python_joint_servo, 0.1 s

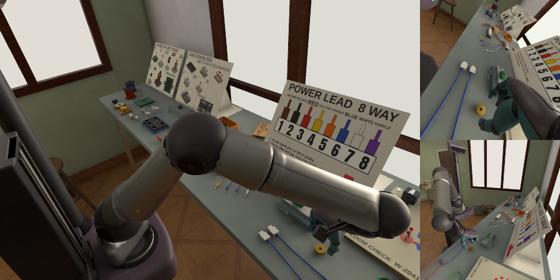R joints 53 45 15 75 23 79 -124, 471 -266 49, 0 1 -100, 25 97 1, 30, tips 15 15 125, 15 77 126, 6 44 74, -10 41 66, -21 39 59. Torso joints 543. Base. Camera 70 -522 650, 38 75 -53, 85 -51 -12
arm.servo_j([0.925, 0.787, 0.260, 1.313, 0.400, 1.385, -2.165])
arm.gripper.move(0.030)
arm.move_thumb(0.015, 0.015, 0.125)
arm.move_index(0.015, 0.077, 0.126)
arm.move_middle(0.006, 0.044, 0.074)
arm.move_ring(-0.010, 0.041, 0.066)
arm.move_little(-0.021, 0.039, 0.059)
torso.move(0.543)
base.move(0.000, 0.000, 0.000)

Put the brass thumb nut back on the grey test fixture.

arm.servo_j([0.923, 0.807, 0.258, 1.320, 0.396, 1.362, -2.178])
arm.gripper.move(0.032)
arm.move_thumb(0.014, 0.014, 0.125)
arm.move_index(0.015, 0.079, 0.126)
arm.move_little(-0.021, 0.039, 0.060)
